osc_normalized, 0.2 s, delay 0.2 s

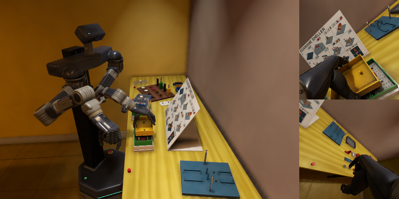R 546 -505 243, 3 -24 -97, 99 14 -1, 39, tips 15 9 124, 15 84 125, 6 43 74, -10 40 66, -22 39 60. L 521 -146 116, 11 6 -99, -86 -50 -13, 96, tips 15 16 121, 21 -104 125, 4 -100 126, -12 -101 122, -27 -96 107. Base. Camera 998 -1007 795, -40 79 -46, 89 45 -2

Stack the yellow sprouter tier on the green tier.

[0.000, 0.000, 0.000, 0.000, 0.000, 0.000, 0.19, 0.000, 0.000, 0.000, 0.000, 0.000, 0.000, 0.000, 0.000, 0.000, 0.000, 0.000, 0.000, 0.000, 0.000, 0.000, 0.016, -0.080, -0.026, -0.006, -0.015, -0.001, -0.83, 0.000, 0.000, 0.000, 0.000, 0.000, 0.000, 0.000, 0.000, 0.000, 0.000, 0.000, 0.000, 0.000, 0.000, 0.000, 0.000, 0.000, 0.000]
